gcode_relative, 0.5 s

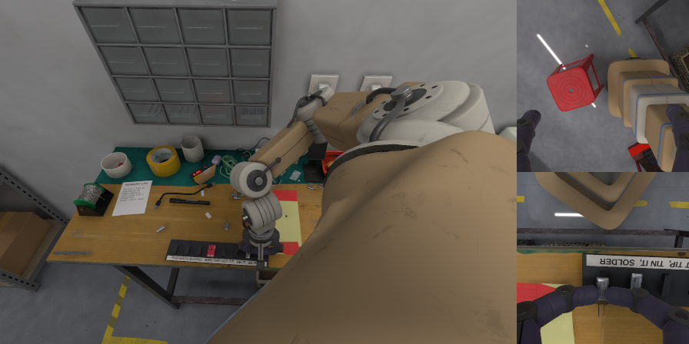R 199 -274 28, 0 0 -100, 85 52 0, 6, tips 0 -12 130, 0 10 130. L 279 284 339, 0 0 -100, 0 -100 0, 126, tips 0 75 146, 0 -74 147. Base. Head -55 50. Camera 61 -63 688, 37 -53 -77, -82 -57 0

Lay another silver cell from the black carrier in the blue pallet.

T1 G91 G1 X-56.2 Y-42.2 Z33.5 A0.0 B0.0 C0.0 S0.0
